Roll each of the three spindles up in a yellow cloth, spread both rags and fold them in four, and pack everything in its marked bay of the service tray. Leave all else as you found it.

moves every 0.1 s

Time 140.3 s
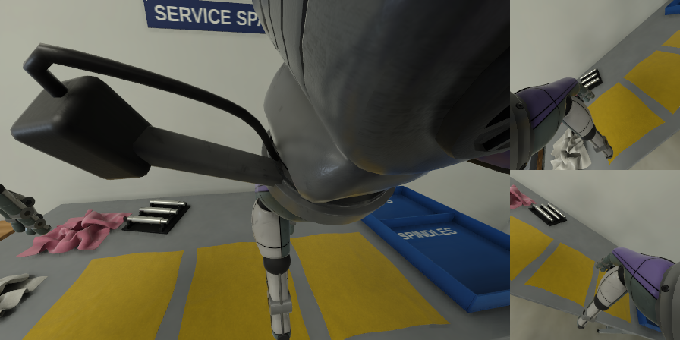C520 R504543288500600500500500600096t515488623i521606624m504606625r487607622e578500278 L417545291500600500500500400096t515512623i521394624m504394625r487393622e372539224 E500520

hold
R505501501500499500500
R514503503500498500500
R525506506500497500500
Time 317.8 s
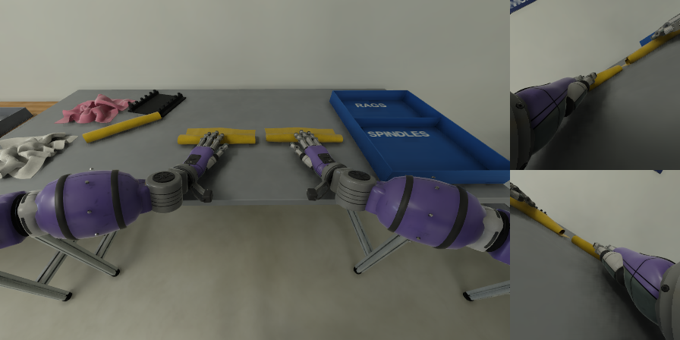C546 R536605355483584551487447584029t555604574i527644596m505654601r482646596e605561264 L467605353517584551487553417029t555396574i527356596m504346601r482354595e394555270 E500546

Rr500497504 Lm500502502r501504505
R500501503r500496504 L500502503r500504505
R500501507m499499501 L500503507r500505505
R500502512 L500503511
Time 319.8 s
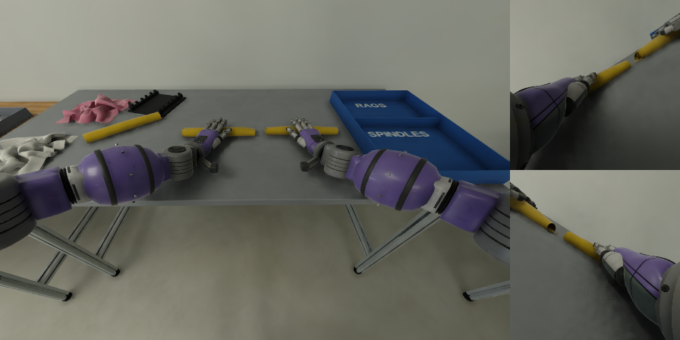C546 R536606378483584551487447584029t555604574i527644596m505653602r482646597e594561277 L466606376517584551487553416029t555396574i527356596m504347602r483356598e405555280 E500546

Lr500500501
Rr500498502
Lr500501501
hold
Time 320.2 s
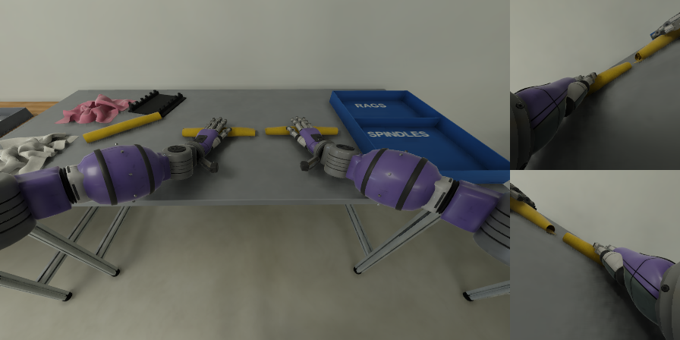C546 R537605378483584552487446583029t555604574i527644596m505653602r482645597e594561277 L466605377517584551487554417029t555396574i527356596m504347602r482354596e405555280 E500546

Rr500498501
Rr500498501 Lr500502501
Rr500498500 Lr500502501
Lr500502501
Rr499500498 Lr500502500
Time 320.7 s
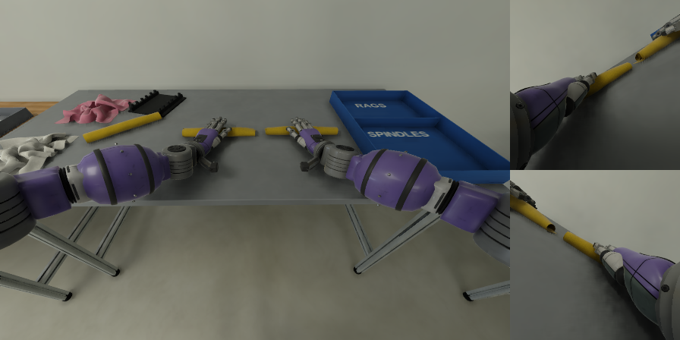C546 R537606378483584551487447584029t555604574i527644596m505653602r483643599e594561277 L466605377517584552487554417029t555396574i527356596m504347602r483356599e404555280 E500546

Rr499502497
Rr500502499 Lr499501498
Lr499499497
Lr500498498
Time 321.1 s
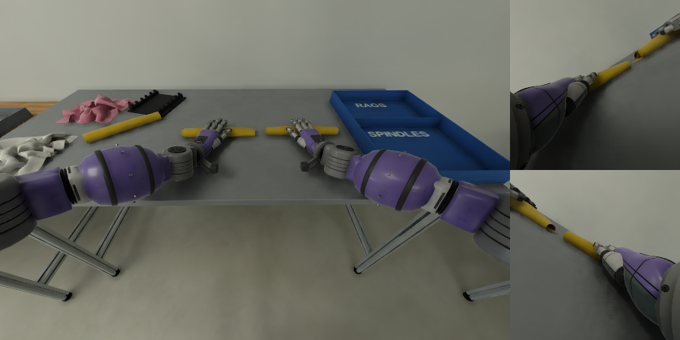C546 R536606378483584551487447584029t555604574i527644596m505653602r482645597e594561276 L466606376517584551487553416029t555396574i527356596m504347602r482357597e405555280 E500546

Lr500498500
hold
R500499500 L500498501
R500496500 L500496500
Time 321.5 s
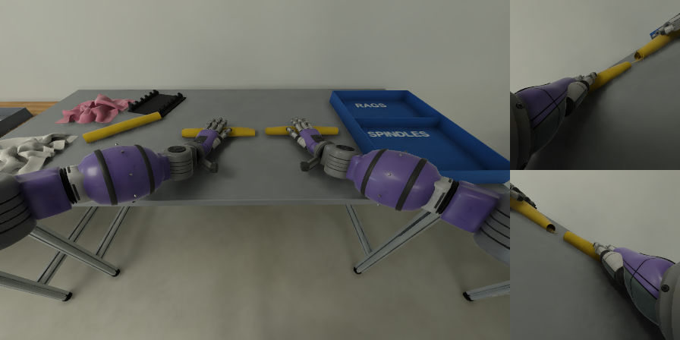C546 R537606378483584551487447584029t555604574i527644596m505653602r482645597e594561276 L466606376518584551487553416029t555396574i527356596m504347602r482354596e405555280 E500546

R500492500 L500492500e498490502
R500487500 L500488500
R500487498 L500487498
R500491495 L500491494
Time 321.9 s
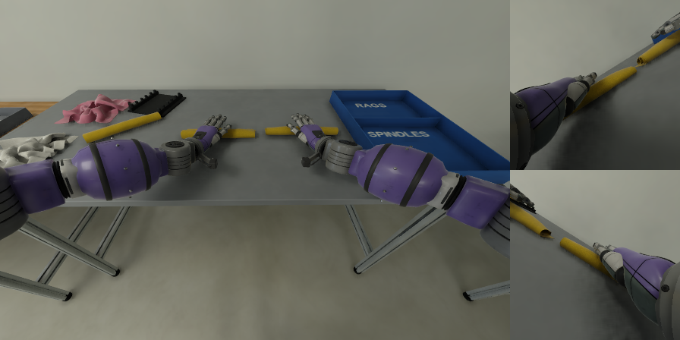C546 R536602378483584551487447584029t555604574i527644596m505653602r482645597e596558276 L466602376517585550487553416029t555396574i527356596m504347602r482355597e403552281 E500546

R500495491 L501494490
R500497488500499500500 L500497487
R500499486 L500499485
R500500486 L500500485500499500500
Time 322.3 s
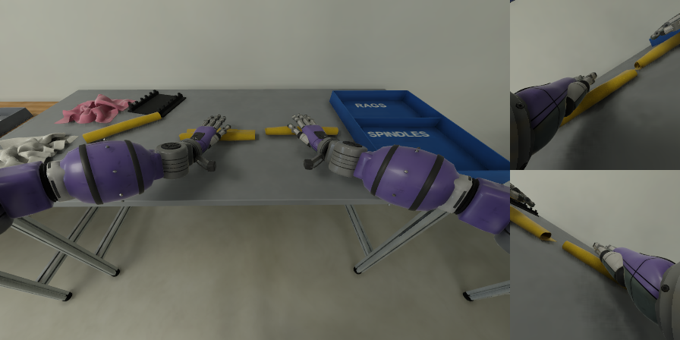C546 R537600374483584551487447584029t555604574i527644596m505653602r482645597e599558274 L466600372517585550487553416029t555396574i527356596m504347602r482355597e400551278 E500546

R500501487 L501501486
R500503488500499500500 L501503488
R500507490 L500507490
R500510494 L500511493
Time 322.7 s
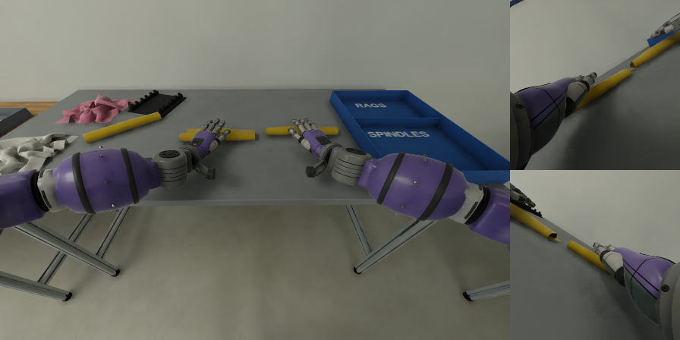C546 R536601368482584551486447584029t555604574i527644596m505653602r482645597e601559271 L467601366517585551488553416029t555396574i527356596m504347602r482355597e398553276 E500546

R500512496 L500512496
R500510498e499502500 L500511498
R500507499 L500506499
L501503500
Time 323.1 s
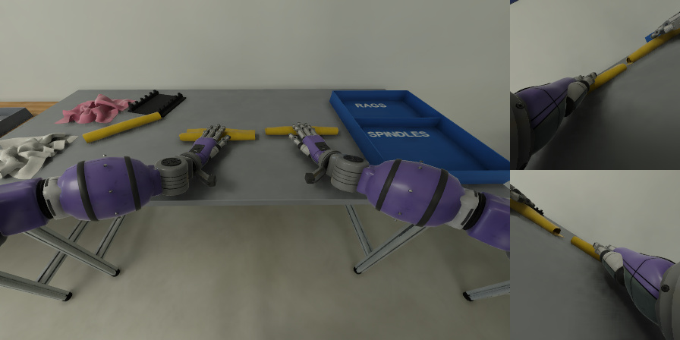C546 R537605367482584551486447583029t555604574i527644596m505653602r482646596e601560270 L467605364517585551487553416029t555396574i527356596m504347602r482355597e398555275 E500546

hold
Rm499500500r500498503
hold
R500502501r500497504 L500500502r501500500
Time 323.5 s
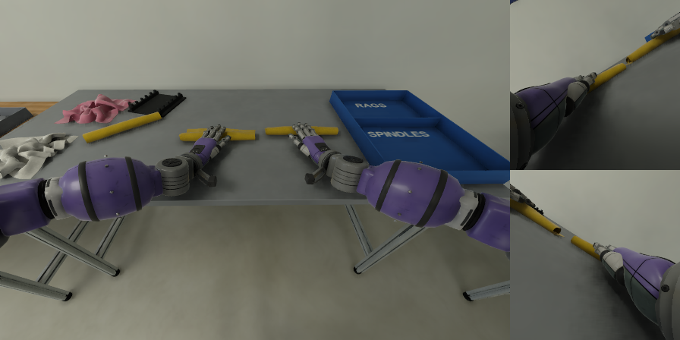C546 R537605367482584551486447583030t555604574i527644596m505654601r482647595e601561270 L467606364517585551487553416029t555396574i527356596m504347602r482355597e399555275 E500546

R500502505r500496504 L500500505e502496504
R500501509m500499501 L500500509
R500501513r500496504 L499500514
R500502515r500496505 L500500516
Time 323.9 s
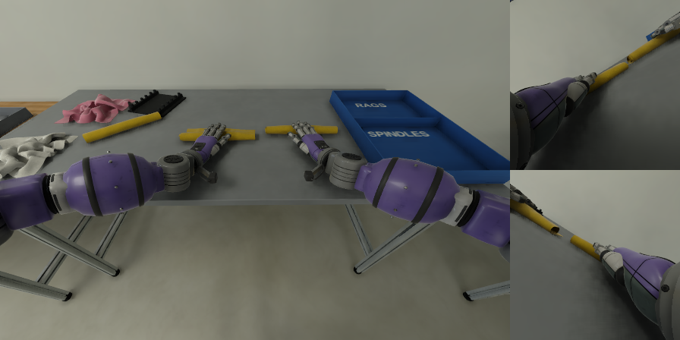C546 R537605370482584551486446583029t555604574i527644596m504653602r483646596e599561272 L467606368517585551487553416029t555396574i527356596m504347602r483355597e400554277 E500546

R500502515 L500500517
R500501515r499496505 L500500517
R500501516i500499501 L500500517
R500502516 L499501516
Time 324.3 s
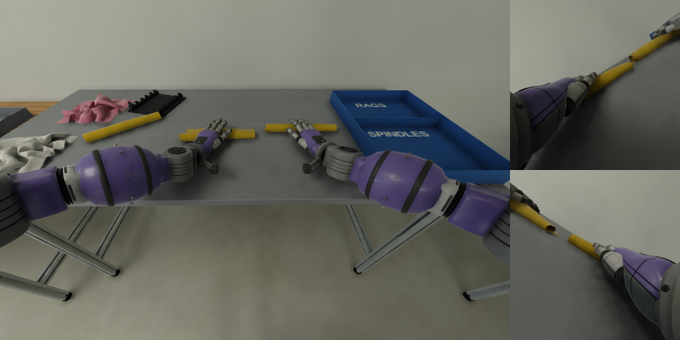C546 R536605377482584551486446583029t555604574i527644596m504653602r482645598e595561276 L467605375517584551487553416029t556396574i527356596m504347602r483355597e404554280 E500546

R500502515 L499502516
R500502515 L500502517
R500503516 L500502517e512497509
R500503516r500497503 L500502517t500501502
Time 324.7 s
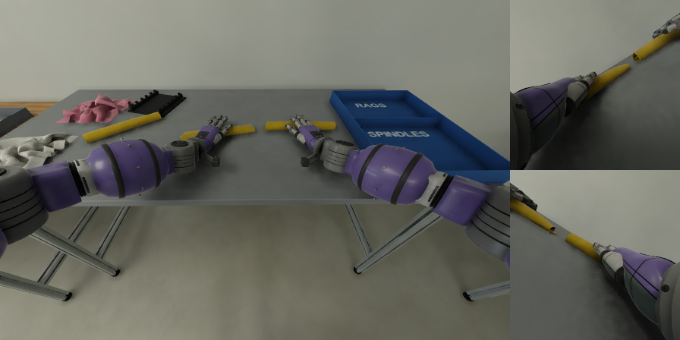C546 R536606383482584551486446583029t555604574i527643597m504653602r482645598e591560279 L466606382517584551488553416029t556395573i527356596m504347602r483355597e408554283 E500546

R500502516 L500503517
R500502514 L500503515
R500502511r501499501 L500503512t501502502
R500501507 L499504508t499501502
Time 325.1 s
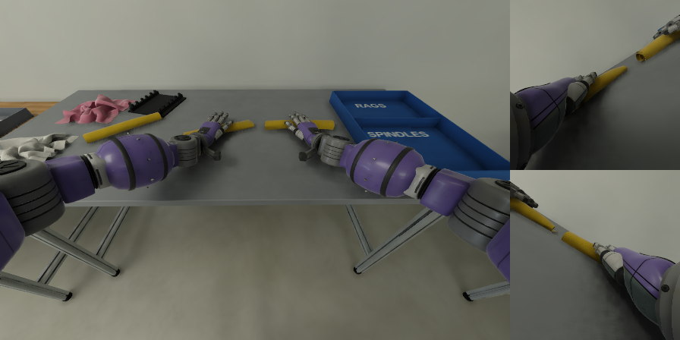C546 R536606388482584551486447583029t555604574i527643597m504653602r482643600e587560283 L466606388517584551488553416029t556396573i527356596m504347602r483355597e413554286 E500546

R500501504r501500500
Rr500500499 Lt499501503
L500504500
Rr499501499
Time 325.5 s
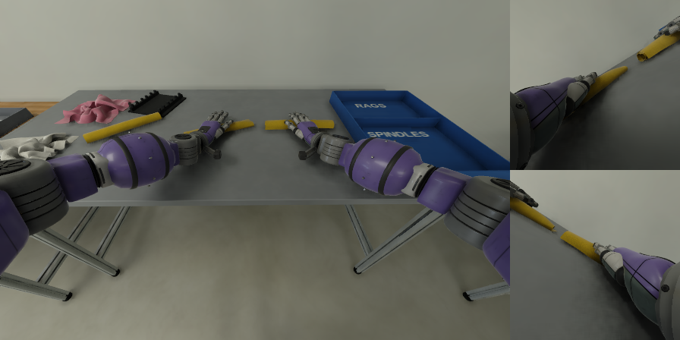C546 R536606389482584551486447584029t555604574i527643597m504653602r483643599e586560283 L466605389518584551488554416029t556396574i527356596m504347602r483355597e413554287 E500546

hold
Rr500501499
Rr500501499
R500501501
Lt498501503
hold
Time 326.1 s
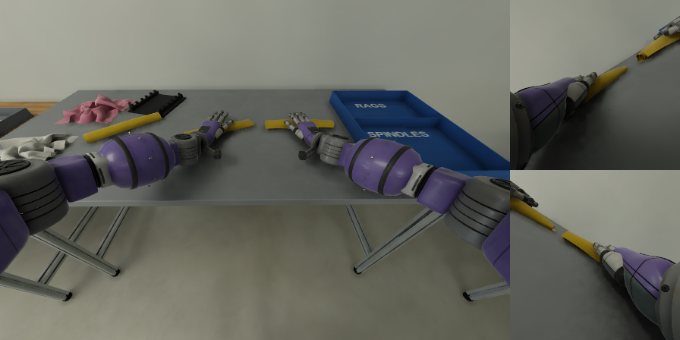C546 R536607389482584551486447584029t555604574i527643597m504653602r482645597e586560283 L467605389518584551488554416029t556396574i527356596m504347602r483355597e413554287 E500546

R500500501
R500499501 L499503500t498502502
R500494501 L499498500
R500488500 L499491500
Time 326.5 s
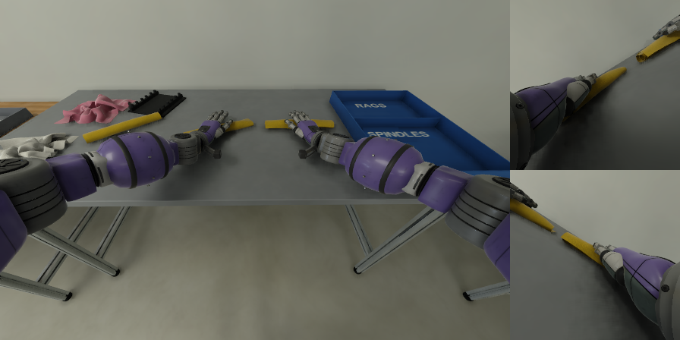C546 R536605389482584551486447584029t555604574i527643597m504653602r482645597e587559283 L466605389517584551487553416031t554397576i527356596m504347602r483355597e413554286 E500546

R500479499499500500500 L499481500499500501500
R500473498498500499500e509473505 L499473497498500501500t501499499
R500471494495500498500 L496471493494500502500t502499498e491462504
R499472490491500497500 L494472490491500503500t502498498
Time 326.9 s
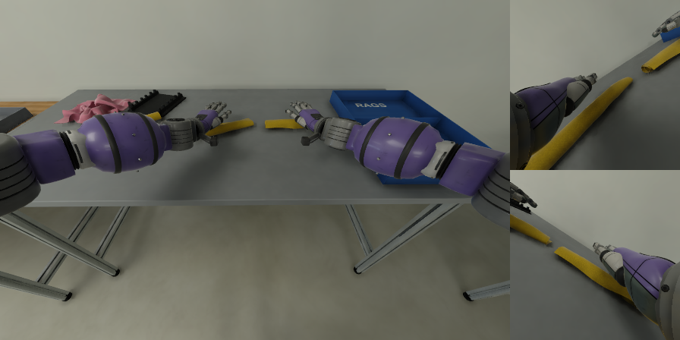C546 R536594387484587547485451586029t555604574i527643597m504653602r482645597e590549284 L465594387515587546487548413030t555397575i527356596m504347602r483355597e410544287 E500546

R499472488489500496500 L492471489489500504500t499498499
R499473488488500496500 L492474487488500504500t500499500
R500474488489501496500 L492474488489500504500
R500473488489501496500 L492473488489500504500t501501500
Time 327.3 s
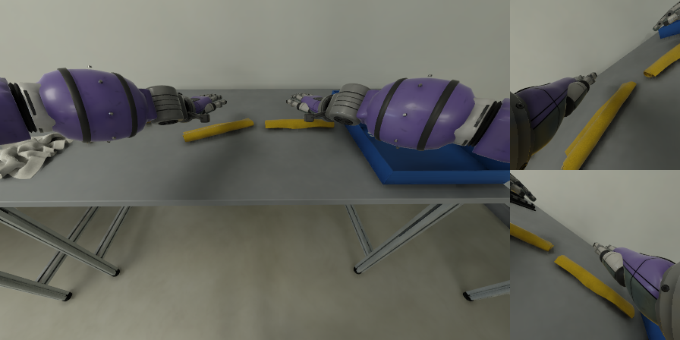C546 R536583382490594532484466593029t555604574i527643597m504653602r482645597e592533286 L462583381510594532484534407029t556396574i527356596m504347602r483355597e408526287 E500546

R499474488488500496500e497469501 L493473487489500504500t501500500e503461496
R499473488488500496500e495471502 L493473487488500504500t499500500
R499474488489500496500e495475501 L493474488488499504500t499500500e502481497
R499475488489500496500e494478501 L493474489489499504500t499500500e503478495
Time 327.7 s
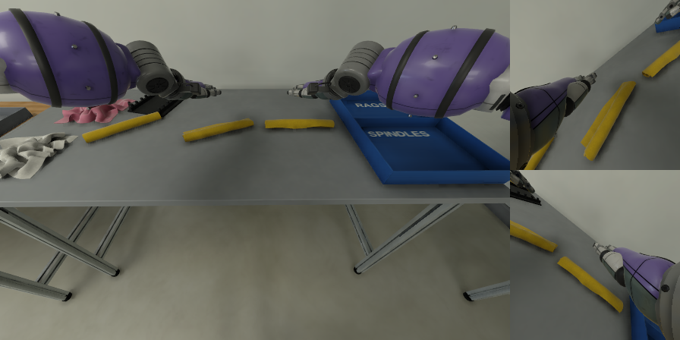C546 R536572376495599516482483597029t555604574i527643597m504653602r482645597e591521286 L458571375505599516484517403029t555396574i527356596m504347602r483355597e408512285 E500546

R499479490491500496500 L494480490491500503500
R499484493494500498500 L496484493494501502500t501500500
R499493497 L498494495496500501500
R499497500499500500500
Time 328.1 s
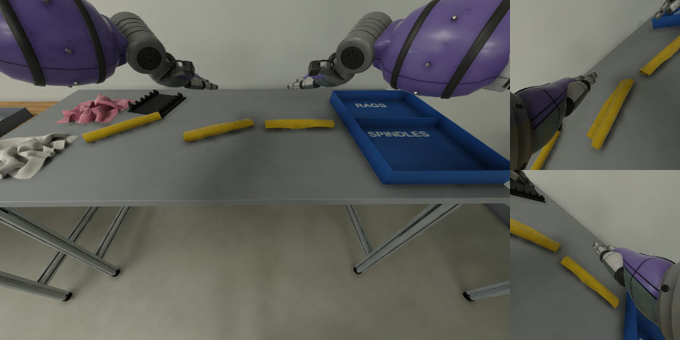C546 R536566373498600509482491598029t555604574i527643597m504653602r482645597e589516286 L457566372502600509483509402030t556396574i527356596m504347602r483355597e409507283 E500546

R500500500
hold
L501501500
L502505500501498500500
L505510500504497500500e499505501
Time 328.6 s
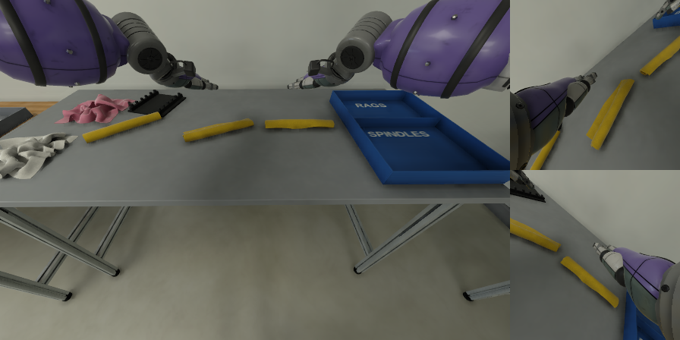C546 R536566373498600509482491598029t555604574i527643597m504653602r482645597e589516286 L457567372502600509484510402029t556396574i527356596m504347602r483355597e409507283 E500546

L509516499507495500500e498510502
L511520498509493499500e499513504
L512523497509492498500
L513523497509492498500
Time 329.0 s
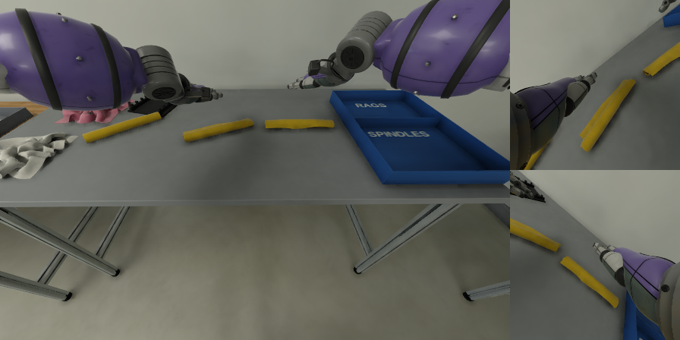C546 R536566373498600509482491598029t555604574i527643597m504653602r482645597e589516286 L461573372502598519492519402029t556396574i527356596m504347602r483355597e409512285 E500546

L513522498509492499500
L513522498510492499500
L513522498510493499500
L512523498510492499500e511520509
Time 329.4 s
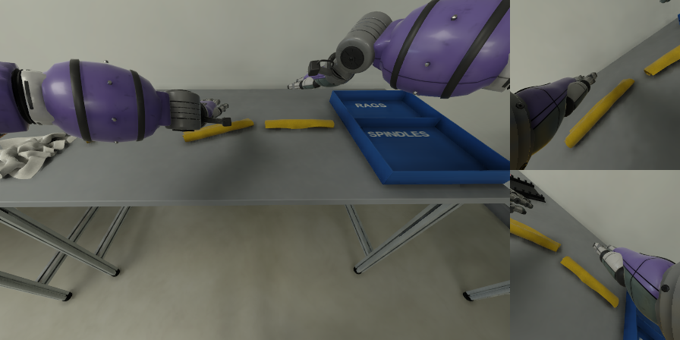C546 R536567373498600509482491598029t555604574i527643597m504653602r482645597e589516286 L466584372500594534505534406029t556396574i527356596m504347602r483355597e411521288 E500546

L513523498510492498500
L513523498510492498500
L513523498509492499500
L512523498509493499500
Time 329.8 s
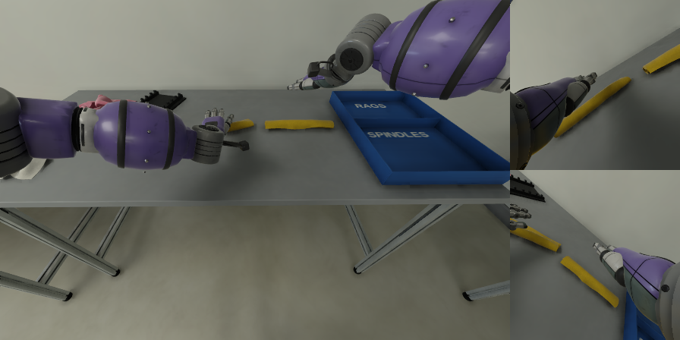C546 R536567373498600509482491598029t555604574i527643597m504653602r482645597e589517286 L472594371497588547517547413029t556396574i527356596m504347602r483355597e418531293 E500546

L510526498507495499500e518523507
L506527498505496499500
L502523499
L500518500
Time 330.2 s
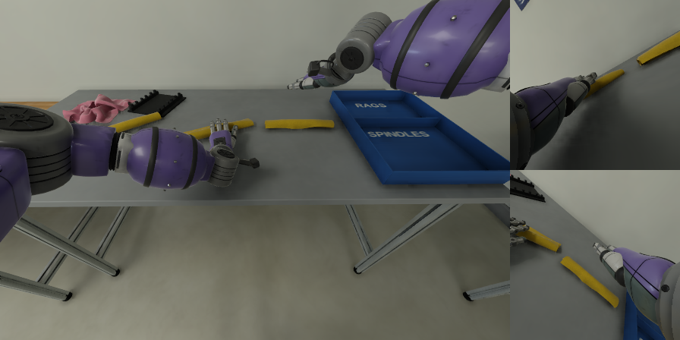C546 R536567373498600509482491598029t555604574i527643597m504653602r482645597e589517286 L475604371496584553522553418029t556396574i527356596m504347602r483355597e423540294 E500546

L500510500
L500504500
Lr499503503
Lr499503504
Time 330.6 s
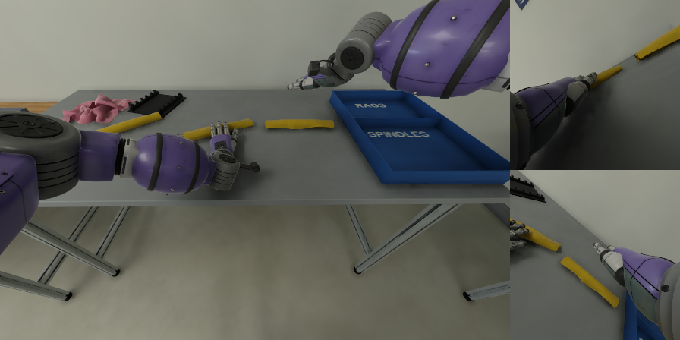C546 R536567373498600509482491598029t555604574i527643597m504653602r482645597e589517286 L475606371495584554522554418030t556396574i527356596m504346601r482353595e424542294 E500546

Lr499504505
L499502502r500504505
L498502505r500505505
L496502508r500505506
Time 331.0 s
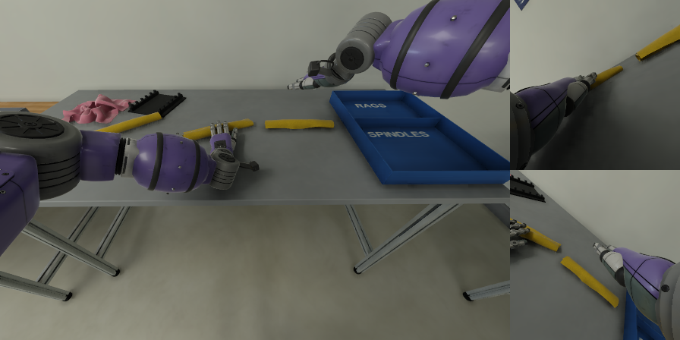C546 R536567373498600509482491598029t555604574i527643597m504653602r482645597e589517286 L474606373495584554522554419030t556396574i527356596m504346602r482354595e424542295 E500546

L495502511r500505506
L494502512r500505506e502497501
L495502512i500501501
L495503512
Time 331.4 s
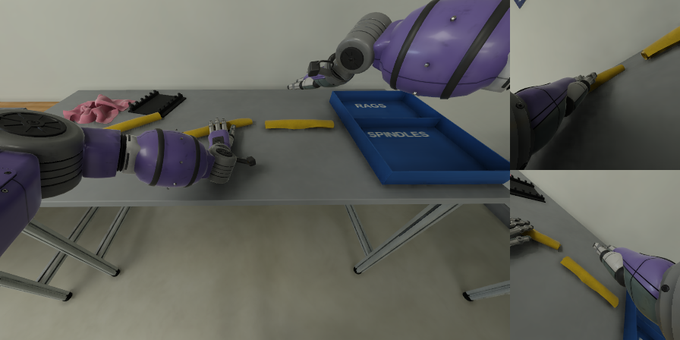C546 R536567373498600509482491598029t555604574i527643597m504653602r482645597e589517286 L472606378495584554522554419029t556396574i527356596m504347602r482355597e425541295 E500546

L495503512
L494503511r500504505
L495504511
L495504512
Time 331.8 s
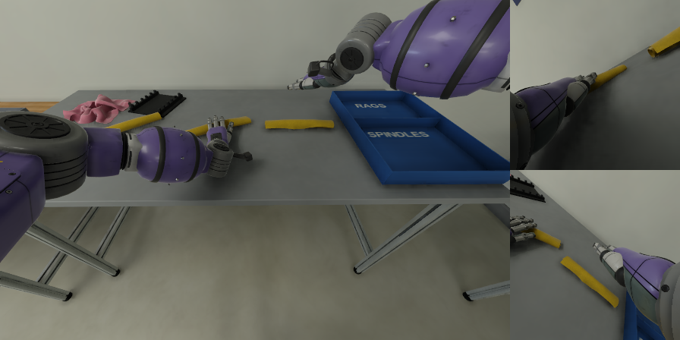C546 R536567373498600509482491598029t555604574i527643597m504653602r482645597e589517286 L469606383495584554522554419029t556396574i527357597m504347602r482354597e426542295 E500546

L495504511
L496503509r501505505
L497503507
hold
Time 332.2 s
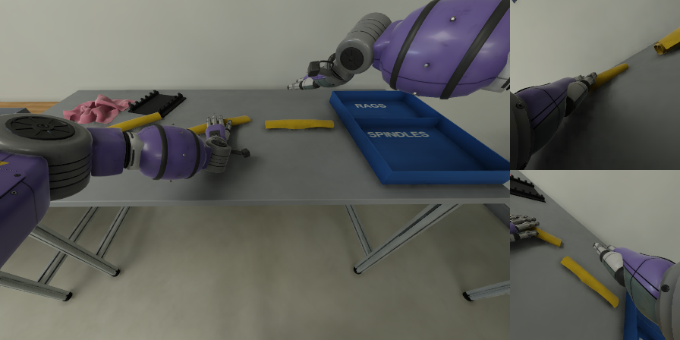C546 R536567373498600509482491598029t555604574i527643597m504653602r482645597e589517286 L468606386495584554522554419029t556396574i527357597m504347602r482357600e427543295 E500546

Lr501503502
Lr500502501
Lr500501501
Lr500501501
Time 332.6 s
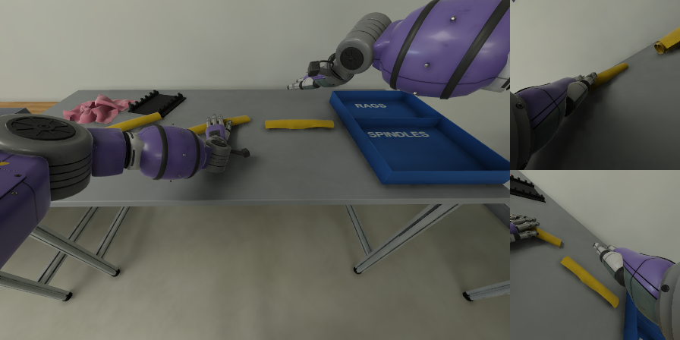C546 R536567373498600509482491598029t555604574i527643597m504653602r482645597e589517286 L468607386495584554522553418029t556396574i527357597m504347602r483357599e427543295 E500546

Lr500501501
L500499500r500500501
L500496500r500500501
L500491501r500499500e499491501
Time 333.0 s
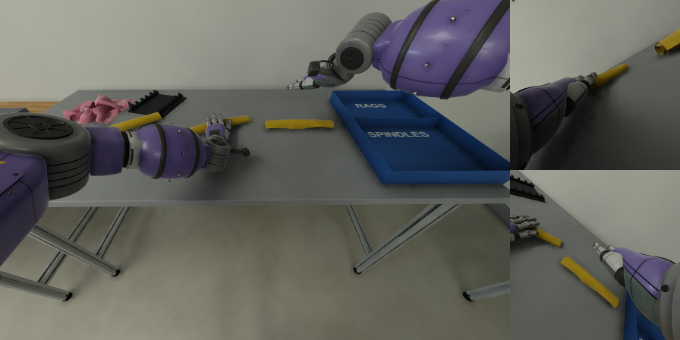C546 R536567373498600509482491598029t555604574i527643597m504653602r482645597e589517286 L468606386495584553522553418029t556396574i527357597m504347602r483357600e426543295 E500546

L500488501r500499499
L501489499r500498498
L502491496
L504494494
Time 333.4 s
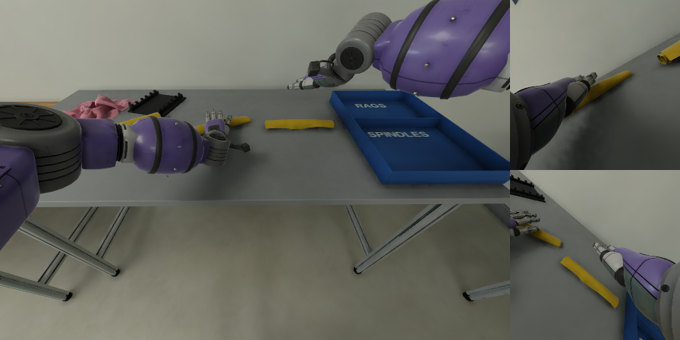C546 R536567373498600509482491598029t555604574i527643597m504653602r482645597e589517286 L468601385496584553522553418029t556396574i527357597m504347602r482355598e425539295 E500546

L506497492
L507500490
L507501490
L506504491
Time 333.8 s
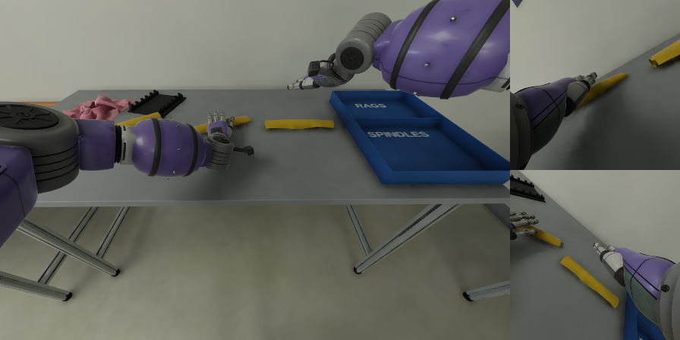C546 R536567373498600509482491598029t555604574i527643597m504653602r482645597e589517286 L471601381496584553522553418029t556396574i527357597m504347602r482355598e425539295 E500546

L504506494
L503509496
L502511497e504503501
L501510498
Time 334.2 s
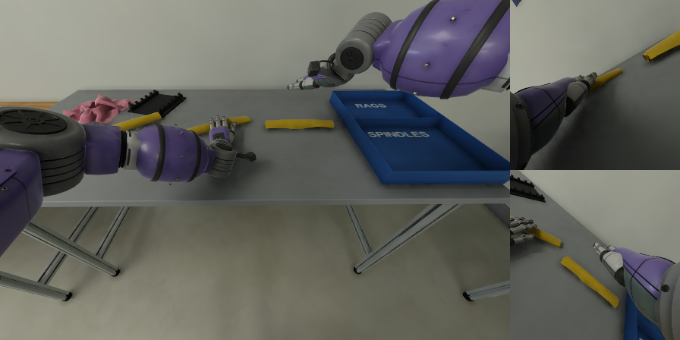C546 R536567373498600509482491598029t555604574i527643597m504653602r482645597e589517286 L473605379496584553522553418029t556396574i527357597m504347602r482355597e426541295 E500546

L500507499
hold
hold
L500502500r500503503
Lr500504504
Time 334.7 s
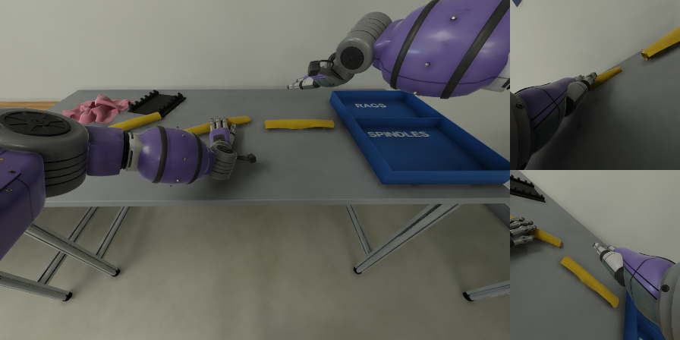C546 R536567373498600509482491598029t555604574i527643597m504653602r482645597e589517286 L472606379495584554522553418029t556396574i527357597m504346602r483353595e426541295 E500546

hold
L499502502r499504504
L498502504499500500500r499504505
L496502507r499504505
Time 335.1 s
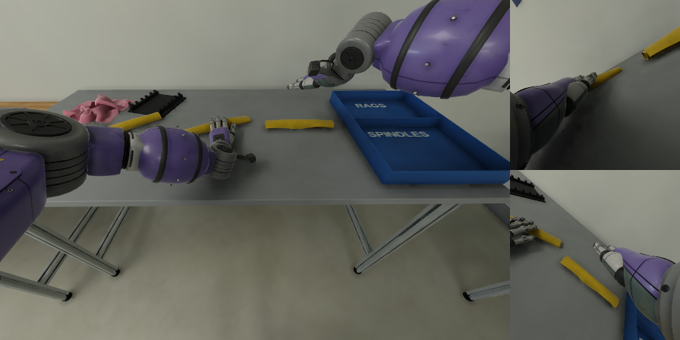C546 R536567373498600509482491598029t555604574i527643597m504653602r482645597e589517286 L472606380495584554522553418029t556396574i527356596m504346602r482354596e426542295 E500546

L495502510r500504505
L495503511
L496503510r500504504
L496502511
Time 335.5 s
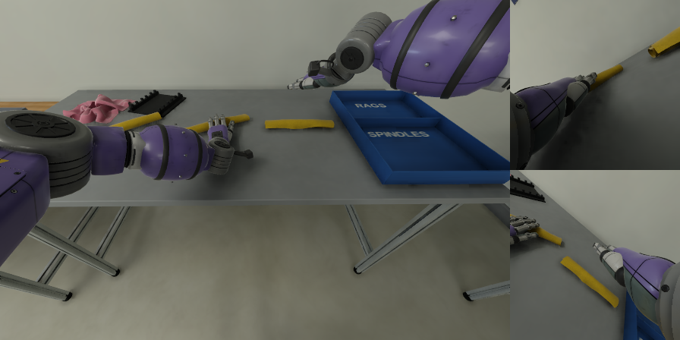C546 R536567373498600509482491598029t555604574i527643597m504653602r482645597e589517286 L470606384495584554522554418029t556396574i527356596m504347602r482355597e427542296 E500546

L495502511
L495502511
L496502510
L496502509r501502502
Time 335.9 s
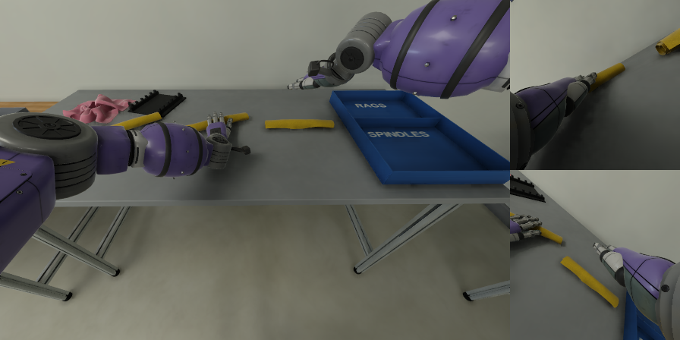C546 R536567373498600509482491598029t555604574i527643597m504653602r482645597e589517286 L468606388495584554522553418029t556396574i527357597m504347602r482357598e429543296 E500546

L497502507r501501502
Le504498502
L500502501
Lr500502503
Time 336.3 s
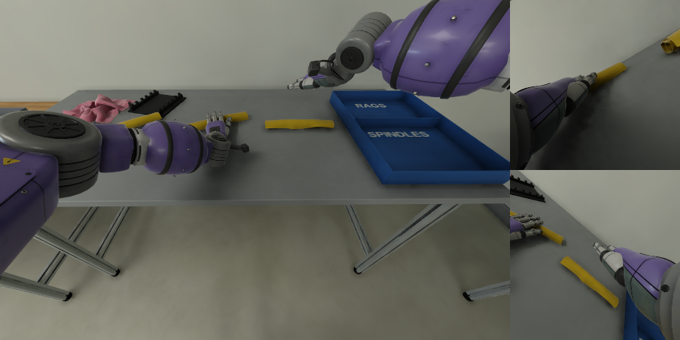C546 R536567373498600509482491598029t555604574i527643597m504653602r482645597e589517286 L467606391495584554522553418029t556396574i527357597m504347602r482355597e430543296 E500546

hold
L501501500
L501495500r501504504
L500488499
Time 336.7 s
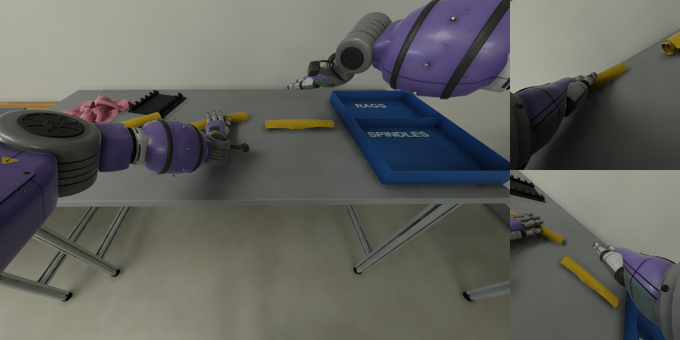C546 R536567373498600509482491598029t555604574i527643597m504653602r482645597e589517286 L467605390495584553522553418029t556396574i527357597m504347602r482355598e429542296 E500546

L498477498498502500500
L496470494496503500500r500498498
L493469489493506501500e479469495
L490472485490508501500r500498498e475465491
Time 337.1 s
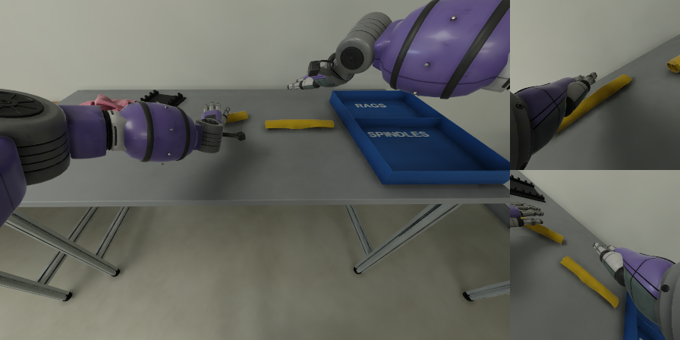C546 R536567373498600509482491598029t555604574i527643597m504653602r482645597e589517286 L466596388497586550519550416029t556396574i527357597m504347602r483356599e423533295 E500546

L489474484489509501500e475467488
L488474483488509502500e477469487
Re500500500 L489475483489509502500e482469487
L489476483488509501500
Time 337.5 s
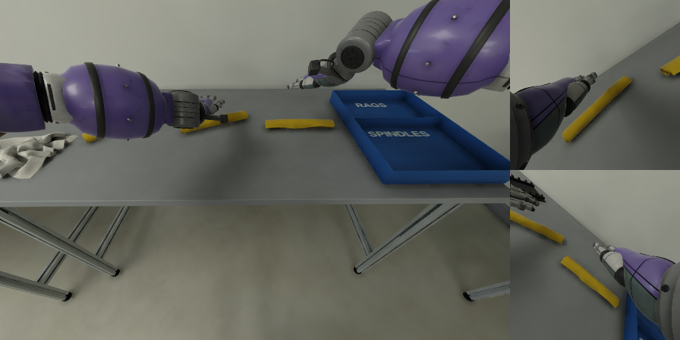C546 R536567373498600509482491598029t555604574i527643597m504653602r482645597e589517286 L461584380500594535505535406029t556396574i527357597m504347602r483355598e413520289 E500546

L489473484488509501500
L490476483489509502500e485483486
L490473483489509502500
L489476483489509502500
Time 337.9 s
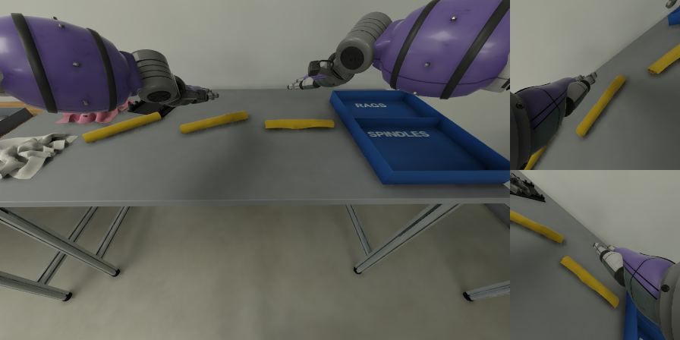C546 R536567373498600509482491598029t555604574i527643597m504653602r482645597e589517286 L457573372502598519492519402029t556396574i527357597m504347602r483355598e407510283 E500546

L492479487491508501500
L494487491493505500500
L497493495496503500500
hold
